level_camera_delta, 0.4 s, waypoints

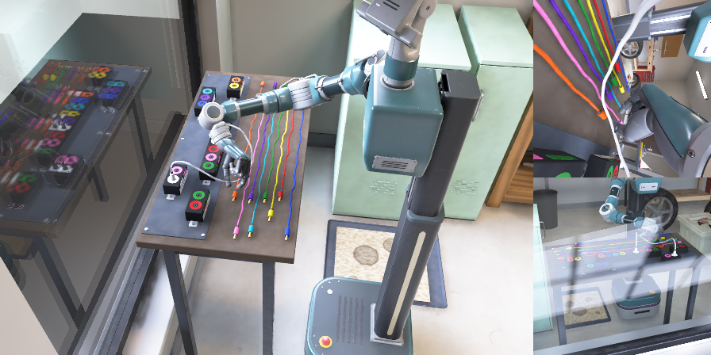R -95 1067 1099, -16 73 -67, 97 -2 -26, 8, tips 16 30 124, 15 64 125, 6 44 74, -10 40 66, -21 39 60. Base. Camera 1120, 0 69 73, 100 0 0

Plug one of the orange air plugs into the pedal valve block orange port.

R492544506500499500499t501501500i500499500m500500499r500500500l501500500 B500500500
